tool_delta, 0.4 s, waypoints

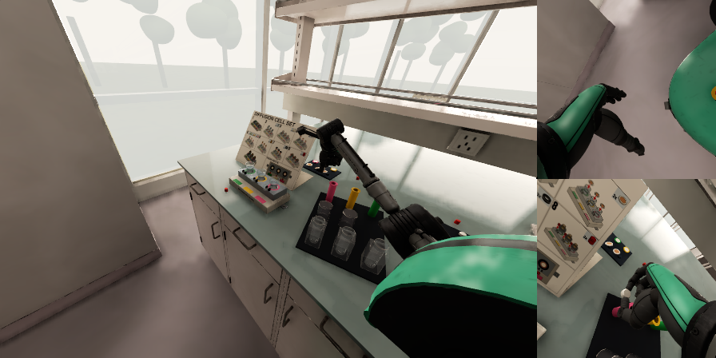R 244 357 632, 0 100 0, 57 0 82, 6, tips 18 32 106, 18 61 108, 6 45 63, -10 43 56, -22 42 51. L -312 924 -183, -7 98 -20, 47 -14 -87, 96, tips 15 12 123, 21 -106 124, 4 -106 125, -13 -107 122, -28 -104 102. Base. Head -32 28. Camera 1343, 3 54 84, 100 -5 0

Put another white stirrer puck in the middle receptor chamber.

R500500500500500500494t500504498i501494497m500500500r500500500l501499501 L500500500 B498500539
